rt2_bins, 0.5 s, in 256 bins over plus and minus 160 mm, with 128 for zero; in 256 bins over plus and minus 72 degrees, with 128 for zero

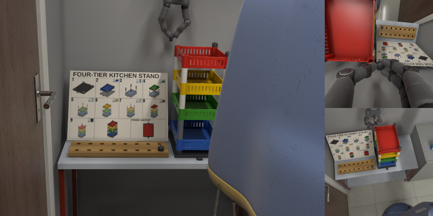R 856 -132 450, 2 7 -100, 40 91 7, 9, tips 0 -16 176, 15 15 178, -15 15 178. Camera -477 667 641, 82 -47 -31, -49 -87 5

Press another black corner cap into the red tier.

0 130 109 120 128 128 128 255 128 128 128 128 128 128 128 128 128
